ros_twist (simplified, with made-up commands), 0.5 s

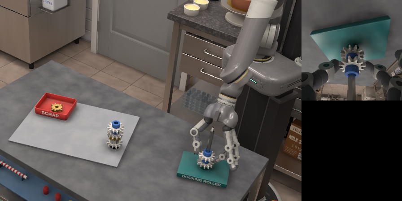R 515 224 81, 43 17 -88, -37 93 0, 46, tips 0 -36 175, 30 95 176, 0 34 178, -30 102 174. Camera 1533 1015 1154, -56 -60 -57, -78 62 10

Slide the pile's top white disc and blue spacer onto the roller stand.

twist: {linear: {x: 0.000, y: 0.000, z: -0.007}, angular: {x: 0.00, y: 0.00, z: 0.00}}
gripper: {position: 0.055}
thumb: {thumb_x: 0.000, thumb_y: -0.036, thumb_z: 0.006}
index: {index_x: 0.000, index_y: 0.000, index_z: 0.000}
middle: {middle_x: 0.000, middle_y: 0.050, middle_z: 0.011}
ring: {ring_x: 0.000, ring_y: -0.014, ring_z: 0.009}
